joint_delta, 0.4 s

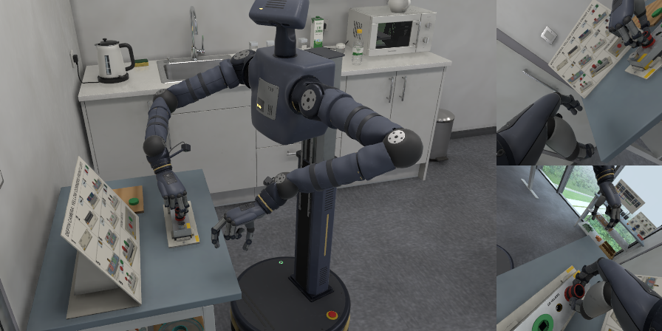R joints 68 23 -87 89 -88 53 143, 479 38 79, 0 0 -100, -8 100 0, 21, tips 15 28 124, 24 64 126, 7 64 125, -10 41 57, -22 41 51. L joints 21 91 -56 133 1 -34 69, 439 329 122, 34 9 -94, -89 36 -29, 66, tips 15 -6 125, 24 -87 125, 7 -87 125, -10 -40 66, -21 -39 59. Torso joints 745. Base. Camera 873 1213 897, -43 -77 -48, -87 50 -2

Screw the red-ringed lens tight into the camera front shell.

R492523496561370457711485t502519494i498490497m499491496r500501500l500500500 L501501501501503499499501t500500500i500501500m500500500r500500500l500500500 T499 B500500500
